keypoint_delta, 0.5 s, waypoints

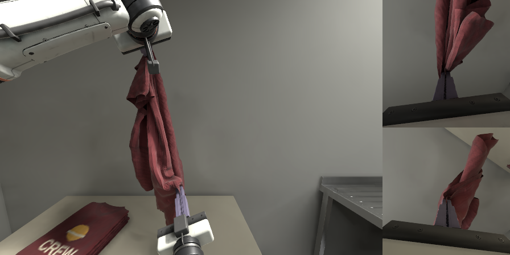R -39 289 414, -17 -14 97, -94 31 -12, 3. L -155 -198 467, -28 -13 95, -90 39 -21, 3. Base. Head -5 8. Camera 614, 0 14 99, 100 0 0

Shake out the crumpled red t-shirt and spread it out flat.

R580451492494522502506527503 L469507503525521508512515503 E500501
